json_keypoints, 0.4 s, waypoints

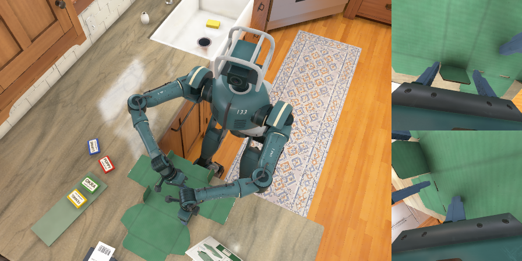R 484 -13 17, -4 57 -82, 6 -82 -57, 0. L 574 62 34, 0 0 -100, -100 -7 0, 80. Base. Camera 916 343 1402, -45 -30 -84, -53 85 -2
{"right": {"points": [489.2, -82.1, 115.0, 483.7, -5.2, 22.6, 485.0, -21.5, 11.1]}, "left": {"points": [574.3, 62.7, 154.4, 524.1, 58.8, 34.6, 623.4, 66.1, 34.1]}, "base": [0.0, 0.0, 0.000]}

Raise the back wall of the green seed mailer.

{"right": {"points": [489.5, -81.4, 107.3, 483.7, -5.0, 14.4, 484.9, -21.7, 2.8]}, "left": {"points": [566.5, 63.0, 150.9, 516.3, 59.0, 31.2, 615.6, 66.3, 30.7]}, "base": [0.0, 0.1, 0.000]}
